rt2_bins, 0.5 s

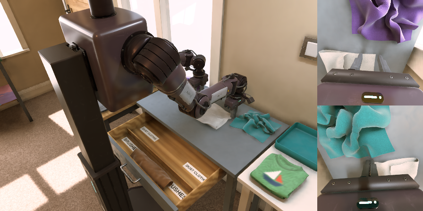R 589 -132 814, -1 0 -100, -100 0 1, 2. L 596 129 826, -3 0 -100, 100 0 -3, 45. Base. Camera -241 -682 1613, 45 67 -59, 79 -61 -10

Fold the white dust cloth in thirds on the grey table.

0 128 128 128 128 128 128 248 128 128 122 128 128 128 150 128 128 128
